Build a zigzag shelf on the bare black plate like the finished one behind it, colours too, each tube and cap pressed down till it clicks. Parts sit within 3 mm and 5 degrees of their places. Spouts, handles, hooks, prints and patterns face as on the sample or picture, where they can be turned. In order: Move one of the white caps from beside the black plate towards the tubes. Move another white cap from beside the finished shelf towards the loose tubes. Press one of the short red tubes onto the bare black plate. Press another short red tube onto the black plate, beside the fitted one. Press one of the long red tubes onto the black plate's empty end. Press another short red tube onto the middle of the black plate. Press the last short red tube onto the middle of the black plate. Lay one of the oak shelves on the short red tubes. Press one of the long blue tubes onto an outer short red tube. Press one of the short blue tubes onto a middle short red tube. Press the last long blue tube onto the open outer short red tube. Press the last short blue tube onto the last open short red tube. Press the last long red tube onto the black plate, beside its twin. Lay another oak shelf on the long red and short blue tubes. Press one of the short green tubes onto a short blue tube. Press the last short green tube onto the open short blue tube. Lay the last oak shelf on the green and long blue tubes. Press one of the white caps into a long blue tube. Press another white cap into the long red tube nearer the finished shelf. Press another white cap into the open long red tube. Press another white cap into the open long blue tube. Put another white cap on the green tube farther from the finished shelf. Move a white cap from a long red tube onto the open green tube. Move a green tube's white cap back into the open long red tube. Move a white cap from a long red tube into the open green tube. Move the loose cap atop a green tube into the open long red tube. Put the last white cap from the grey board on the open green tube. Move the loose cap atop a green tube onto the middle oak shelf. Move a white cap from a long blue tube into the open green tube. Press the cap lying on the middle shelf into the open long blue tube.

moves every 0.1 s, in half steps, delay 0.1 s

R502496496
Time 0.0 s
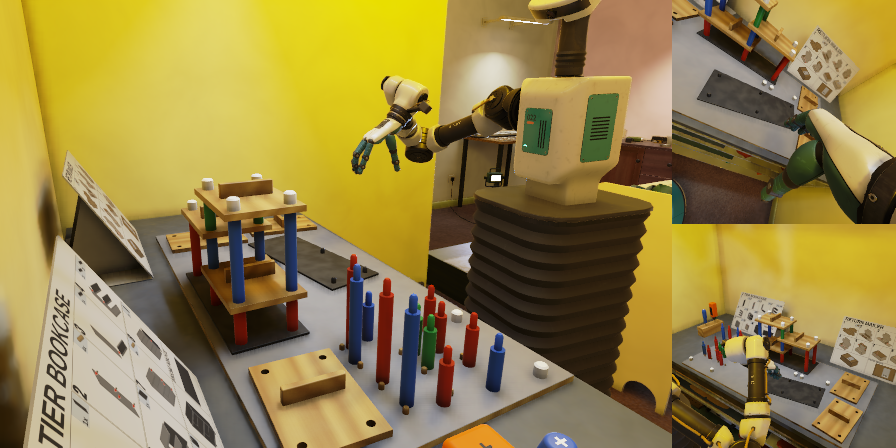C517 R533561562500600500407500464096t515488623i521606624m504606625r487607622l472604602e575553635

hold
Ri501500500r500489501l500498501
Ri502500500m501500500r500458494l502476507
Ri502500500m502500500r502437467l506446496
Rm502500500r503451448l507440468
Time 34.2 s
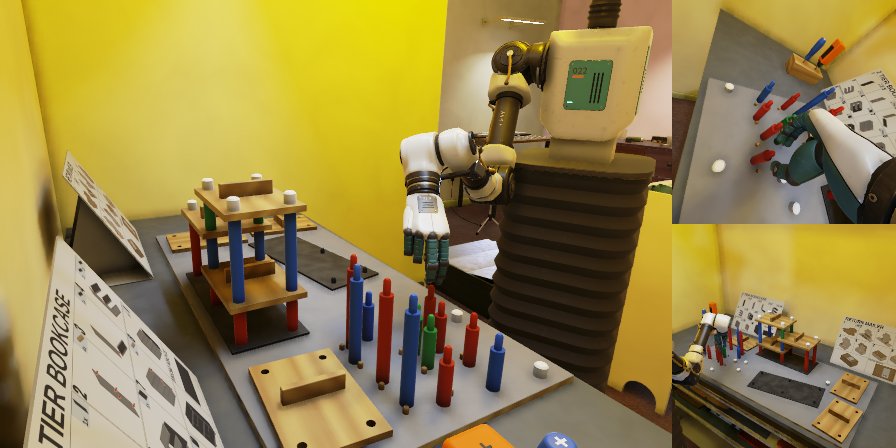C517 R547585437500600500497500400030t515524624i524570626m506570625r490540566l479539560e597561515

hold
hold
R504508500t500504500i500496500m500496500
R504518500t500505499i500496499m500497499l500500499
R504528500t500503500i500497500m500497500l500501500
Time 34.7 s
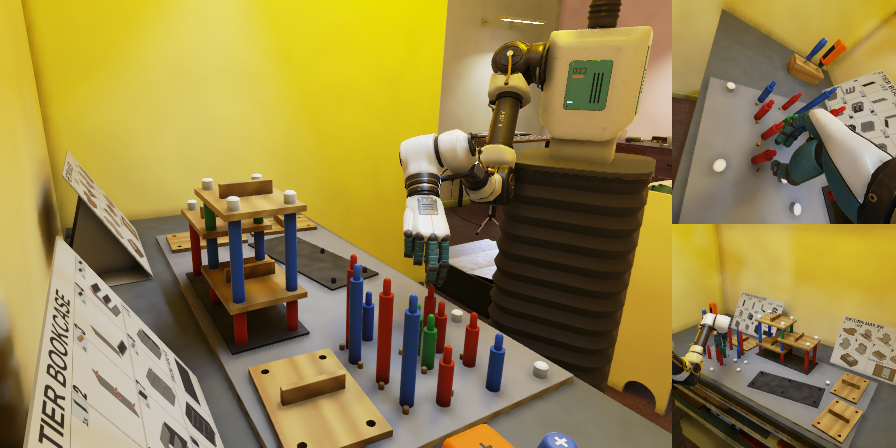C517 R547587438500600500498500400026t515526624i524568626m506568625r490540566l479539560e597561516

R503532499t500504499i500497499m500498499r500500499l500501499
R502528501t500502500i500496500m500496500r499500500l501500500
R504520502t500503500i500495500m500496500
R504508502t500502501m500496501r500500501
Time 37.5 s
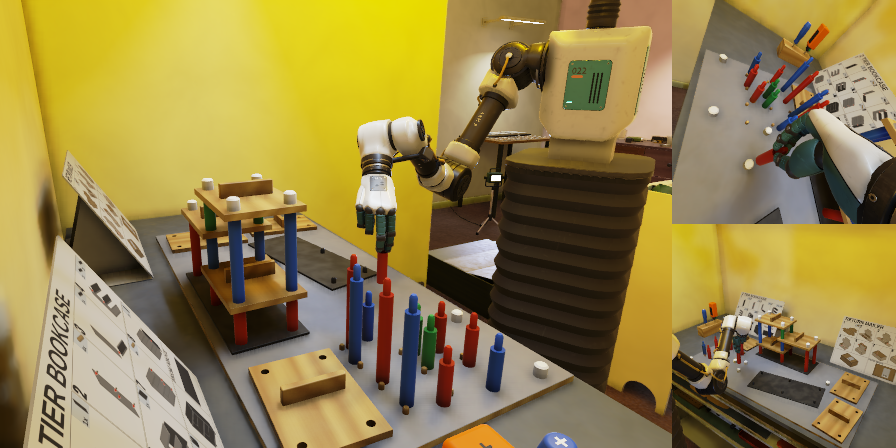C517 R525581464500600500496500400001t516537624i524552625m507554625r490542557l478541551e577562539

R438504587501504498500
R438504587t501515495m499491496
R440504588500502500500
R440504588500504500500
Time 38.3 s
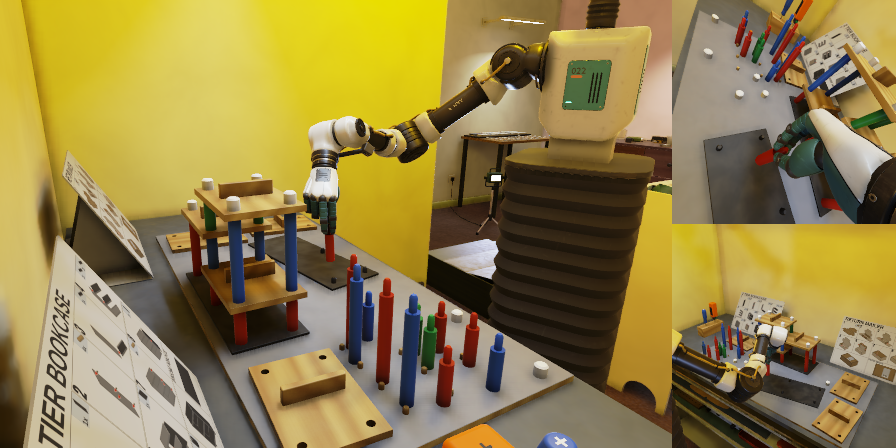C517 R498585502502600501491501400001t516537624i523553625m506554625r490543556l478541551e556544579

R447502592502506501500
R449502593501506498500
R450500596501508498500
R452500597502508501500
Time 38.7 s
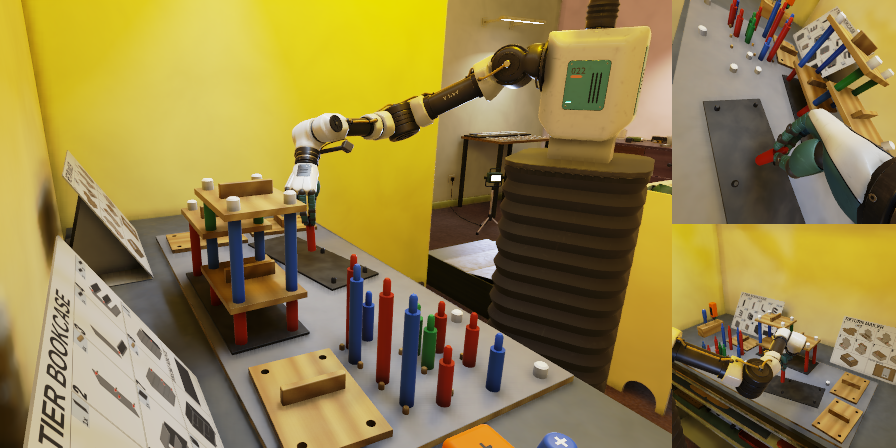C517 R486586522503600501486501401001t516537624i523553625m506554625r490543556l478541551e551530590

R455500598502508501500
R460500599502510501500
R463500600501510503500
R468498600500510504500
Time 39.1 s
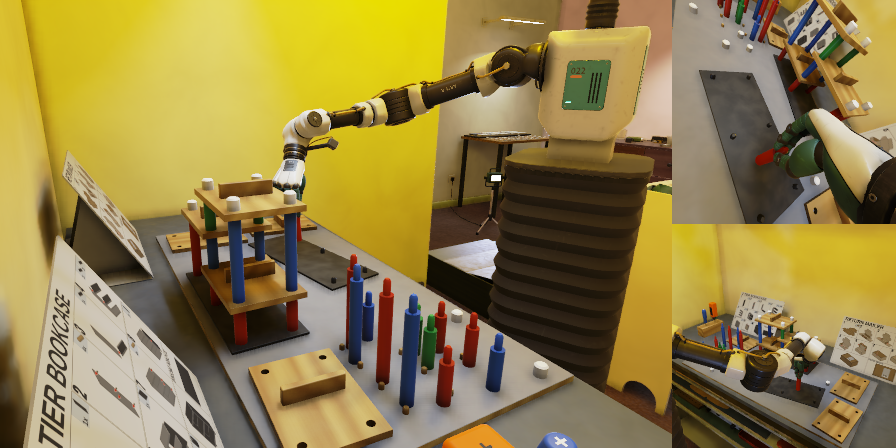C517 R475586543503600502479502402001t516537624i523553625m506554625r490543556l478541551e549520595

R475496591500510504500
R481496578503508504500
R490496553503506504500
R497496532501504503500
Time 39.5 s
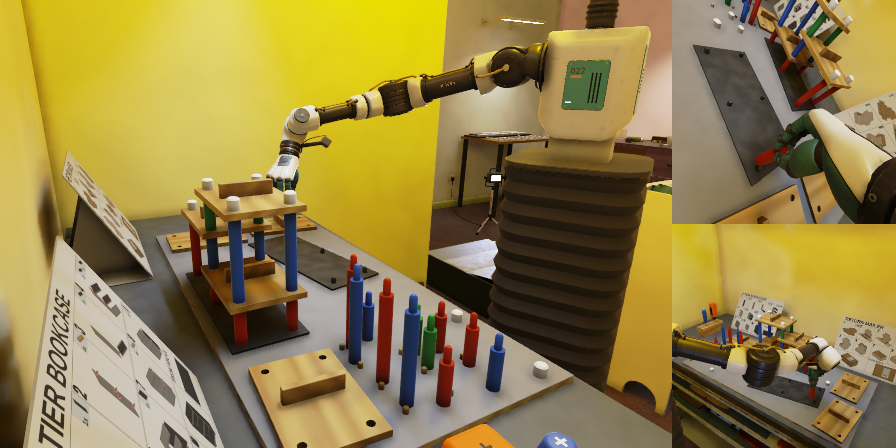C517 R469587562500600502473501404001t516537624i523553625m506554625r490543556l478541551e548514598

R502494514
hold
hold
hold
hold
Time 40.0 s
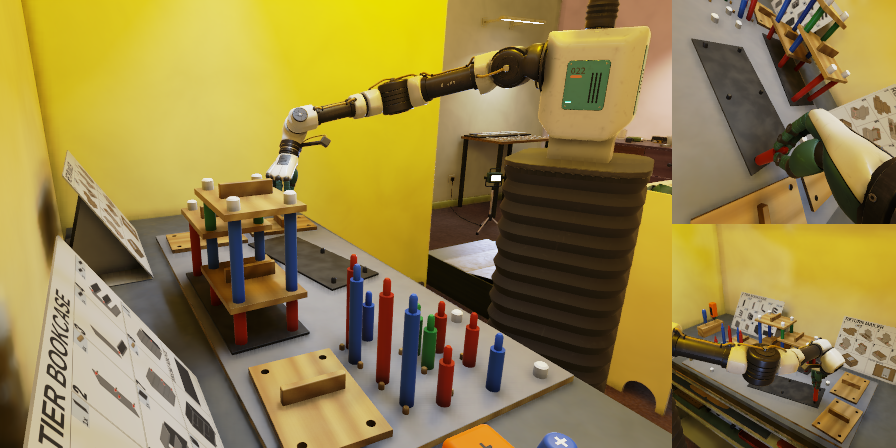C517 R468587565499600502472501404001t516537624i523553625m506554625r490543556l478541551e548513598

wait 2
R510494498
hold
R508494497
hold
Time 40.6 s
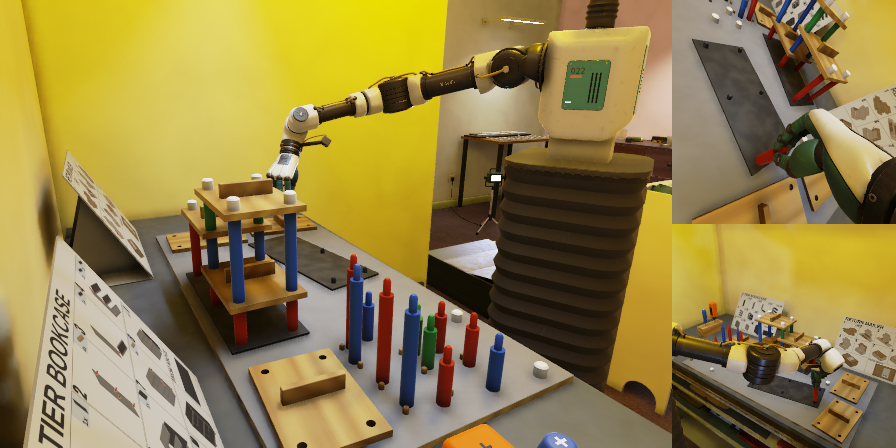C517 R469586565499600502472501404001t516537624i523553625m506554625r490543556l478541551e548511599

hold
hold
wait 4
R506498501496500503500
R505502503494500503500
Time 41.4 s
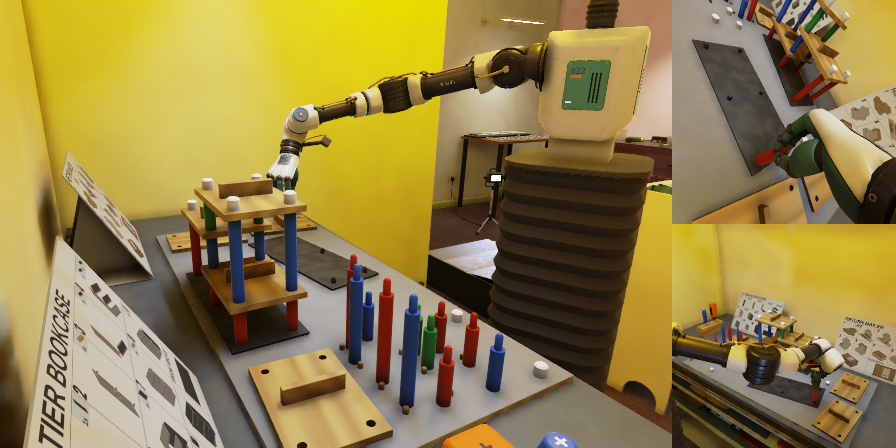C517 R469587564499600501472501404001t516537624i523553625m506554625r490543556l478541551e548511599

R504502502494500503500
R504502500494500503500
R506506501
R507512499497500501500
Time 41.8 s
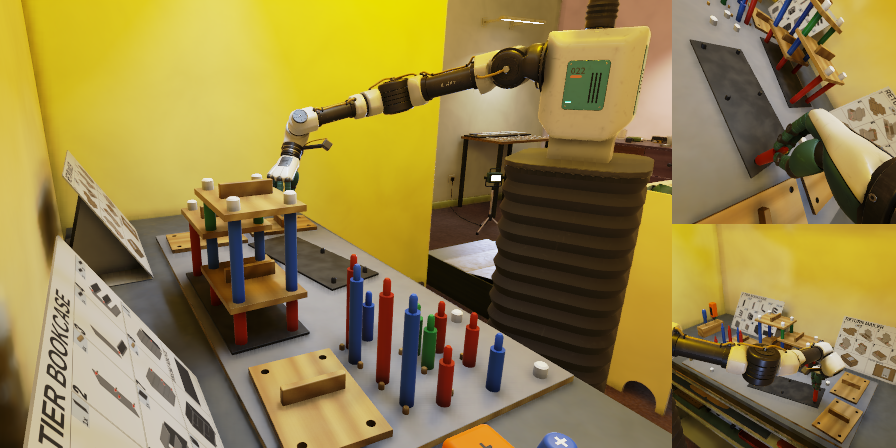C517 R468588565496600497472496404001t516537624i523553625m506554625r490543556l478541551e549512599

R505512498
R505510498
R505504498
hold
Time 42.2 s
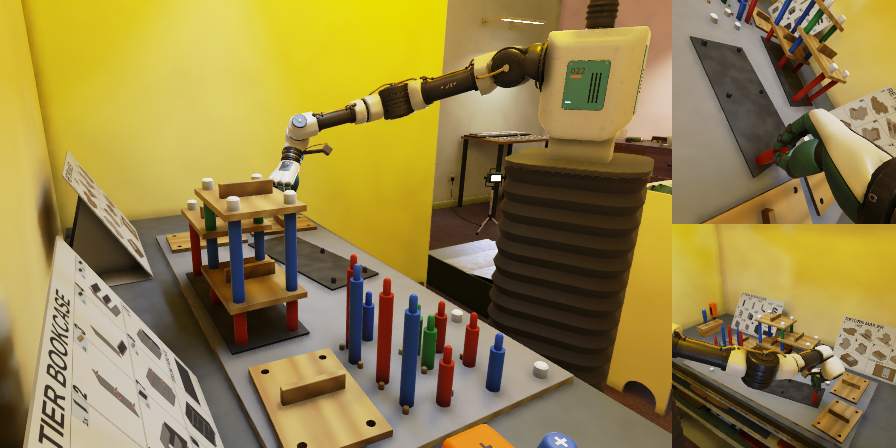C517 R468592565497600496472495404001t516537624i523553625m506554625r490543556l478541551e549516598

hold
hold
R504506500
R505518498
R507524499
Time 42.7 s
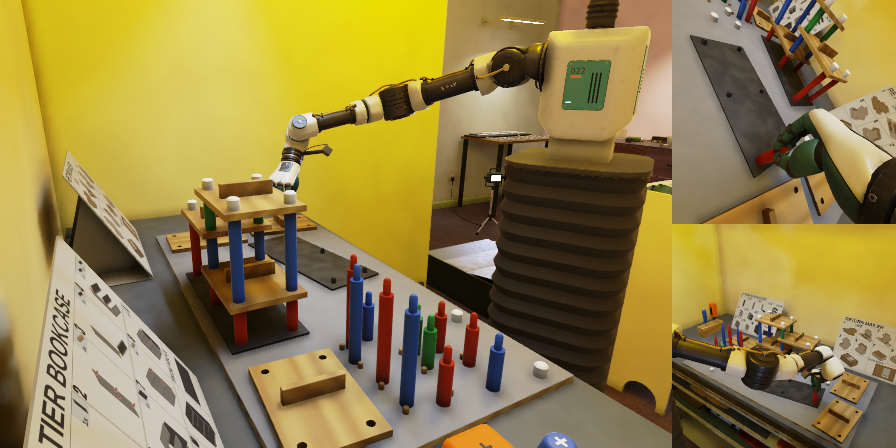C517 R468592565496600496472495404001t516537624i523553625m506554625r490543556l478541551e549517597

R504532500502500501500
R504534500
R504532500
R504522502
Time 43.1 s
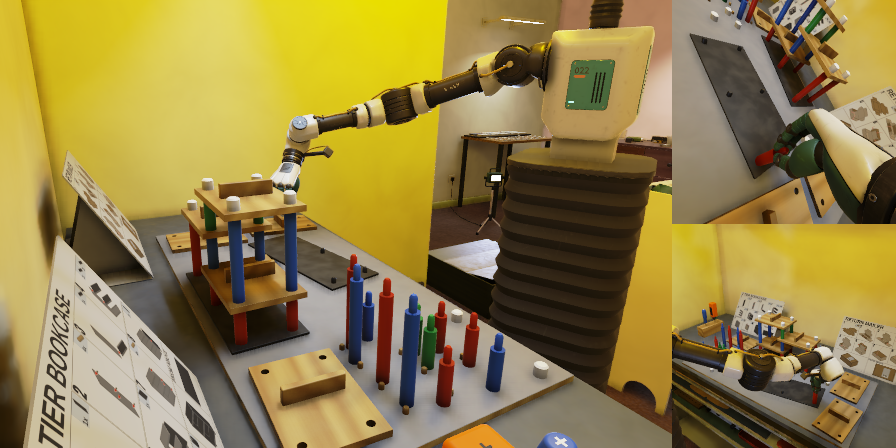C517 R469593565495600495472494404001t516536624i523552625m506553625r490543556l478541551e549520594

R504510500
R504500500
R504492500
R505490498
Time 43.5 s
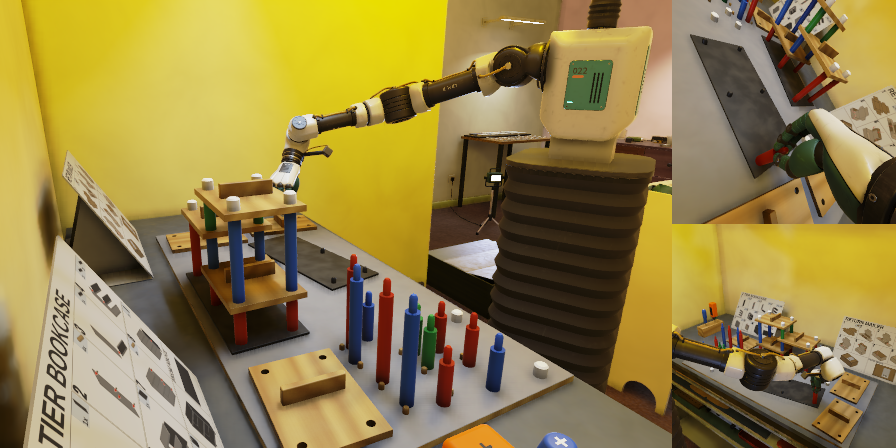C517 R469592565496600495472495404001t516537624i523553625m506553625r490543556l478541551e549518596

Ri498491497
hold
hold
R505494498t500508497i499496498m500496498
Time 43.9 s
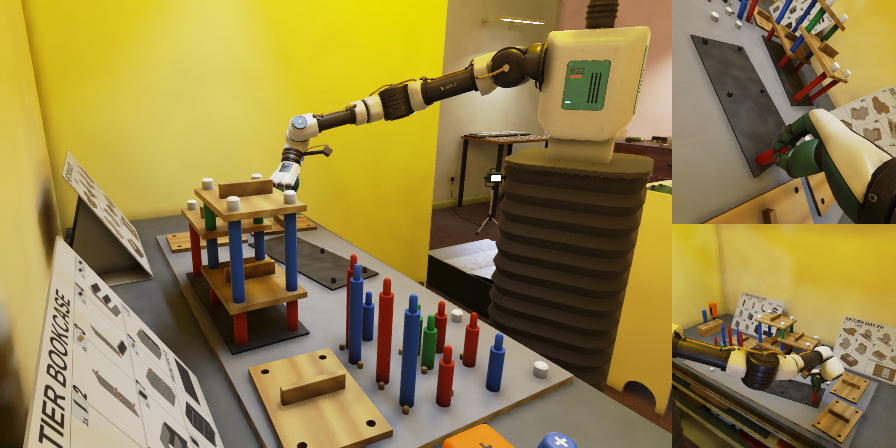C517 R469592565496600496472495404001t516537624i524553625m506553625r490543556l478541551e549516598

R505496498t500501500i500501500m500499500
Rt500498500i500503500m500502500
R505494498t500496500i500504500m500504500
R504486500t500490500i501512500m500513500r500499502l500499501
R504476500t499487500i500516500m500517499r500497503l501497503
R505464498t499492500i500511500m500511500r500499505l500498505
